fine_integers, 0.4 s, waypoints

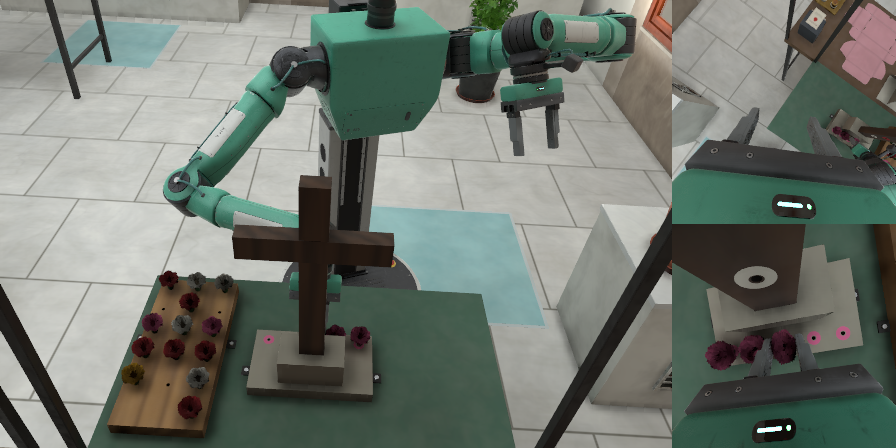R 617 -337 885, 40 -15 -91, -35 -94 0, 33. L 633 99 1303, 50 5 -87, 9 -100 0, 72. Base. Camera 1352 -564 1845, -72 26 -65, 31 95 4
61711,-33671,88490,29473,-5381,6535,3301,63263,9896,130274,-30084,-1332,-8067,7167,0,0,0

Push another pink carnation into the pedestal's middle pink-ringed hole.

61696,-33660,86869,29463,-5380,6573,2523,63205,9937,130306,-30081,-1330,-8069,7167,-2,-3,-3
